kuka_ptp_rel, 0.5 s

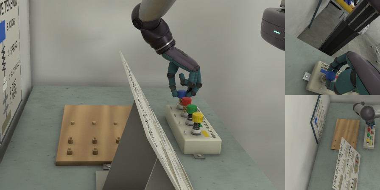R joints -35 77 -53 105 -128 -74 -45, 347 -58 77, 0 -1 -100, -100 6 0, 20, tips 14 27 125, 24 62 126, 6 62 126, -10 40 66, -21 39 60. Torso joints 843. Base. Camera 511 1062 423, -4 -95 -30, -100 3 5

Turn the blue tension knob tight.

PTP_REL {A1 15.06, A2 -2.47, A3 2.42, A4 6.74, A5 23.77, A6 -6.92, A7 28.44}
GRIP(1.2)
SET_thumb({thumb_x 3.0, thumb_y 21.3, thumb_z -7.3})
SET_index({index_x -1.8, index_y -7.7, index_z -3.4})
SET_middle({middle_x -0.7, middle_y -8.7, middle_z -4.7})
SET_ring({ring_x 0.1, ring_y -0.1, ring_z -5.2})
SET_little({little_x 1.0, little_y 0.5, little_z -3.8})
